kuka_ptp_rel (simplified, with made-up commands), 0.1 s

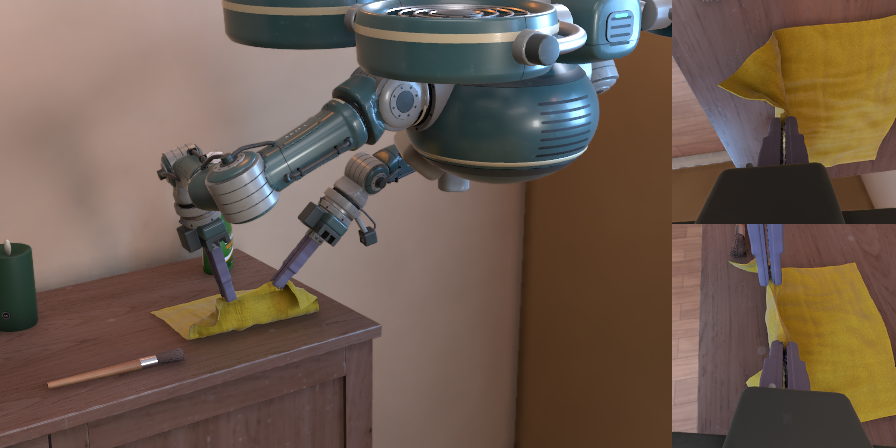R joints 60 -8 -101 79 -134 36 -154, 264 230 912, 13 69 -72, 97 -23 -5, 2. L joints 0 66 -7 101 81 -84 97, 264 326 914, -1 -28 -96, 100 -8 2, 2. Torso joints 634. Camera -1209 1128 1562, 78 -54 -31, -57 -82 -1

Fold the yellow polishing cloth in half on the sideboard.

R: PTP_REL {A1 2.18, A2 -0.99, A3 -1.98, A4 -4.15, A5 5.20, A6 -3.30, A7 -3.99}
R: GRIP(0.0)
L: PTP_REL {A1 8.22, A2 -3.71, A3 -5.00, A4 -4.50, A5 -3.33, A6 -3.17, A7 -4.06}
L: GRIP(0.4)
